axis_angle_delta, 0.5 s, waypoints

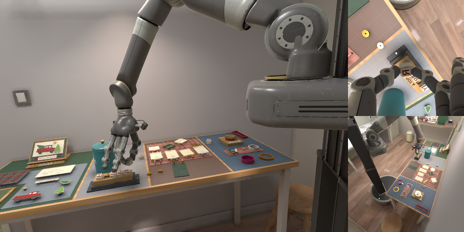R 623 -42 112, 0 7 -100, 13 99 7, 24, tips 0 -25 176, 30 106 171, 0 22 178, -30 95 176. Base. Camera 159 572 433, 37 -91 -21, -93 -36 -7

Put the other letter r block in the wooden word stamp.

position: 7.4 4.4 -0.9; rotation: 0.00 -0.02 1.00 25.7; gripper: 0.9; thumb: 0.0 0.5 -0.2; index: 0.0 0.2 -0.1; middle: 0.0 -0.8 -0.2; ring: 0.0 0.0 0.0
base: 0.0 0.0 0.0
